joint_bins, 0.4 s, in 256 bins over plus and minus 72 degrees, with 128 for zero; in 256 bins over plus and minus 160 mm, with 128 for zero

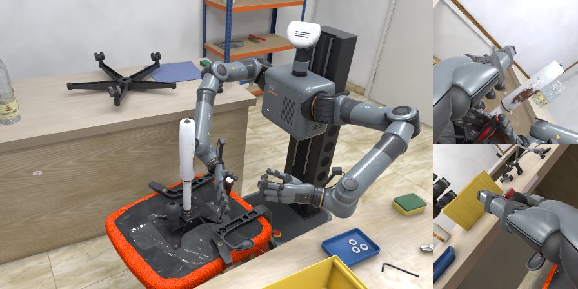R joints 107 15 -120 65 -111 -36 -47, 506 277 796, -53 82 -21, 84 54 -5, 48, tips 83 79 84, 33 143 96, 6 145 109, -21 137 104. L joints 96 117 -114 95 -157 -62 -19, 482 379 928, 2 -100 -1, -100 -2 -1, 0, tips 66 -95 80, 27 -81 105, 6 -85 111, -16 -79 105. Torso joints 423. Camera 1091 1026 1584, -45 -71 -54, -86 51 3

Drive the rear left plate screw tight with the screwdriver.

128 128 128 128 128 128 128 0 125 111 143 121 52 118 128 54 129 133 68 137 128 128 128 128 128 128 128 0 128 128 128 128 128 128 128 128 128 128 128 128 128
